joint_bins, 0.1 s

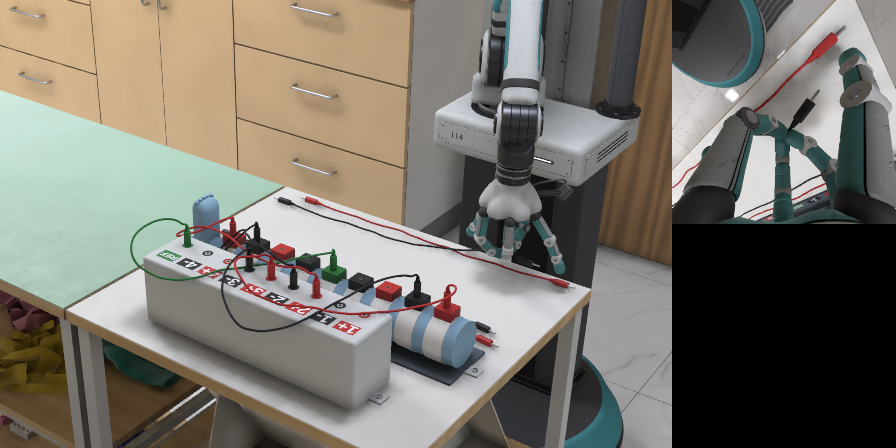R joints -29 15 130 0 35 36, 404 194 45, 1 0 -100, 99 -12 1, 0, tips 0 -8 135, 93 -30 144, 5 5 136, -6 5 136, -97 -31 142. Torso joints 608. Base. Camera 1972 957 1006, -72 -52 -46, -59 81 1

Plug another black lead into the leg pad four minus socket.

128 128 128 128 128 128 0 128 128 128 128 128 128 128 128 128 128 128 128 128 128 128 128 128 128 128
